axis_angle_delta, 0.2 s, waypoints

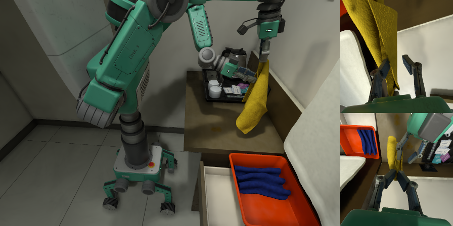R 583 -51 1154, 21 0 -98, 18 98 4, 5. L 587 -21 1059, 92 -28 -26, 29 96 0, 31. Base. Camera 287 -686 1400, -7 76 -64, 100 8 -1

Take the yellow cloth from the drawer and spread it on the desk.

right position: 0.0 0.0 0.0; rotation: 0.32 0.23 -0.92 0.1; gripper: 0.0
left position: 0.2 0.4 -2.8; rotation: 0.12 0.26 0.96 2.6
base: 0.0 0.0 0.0
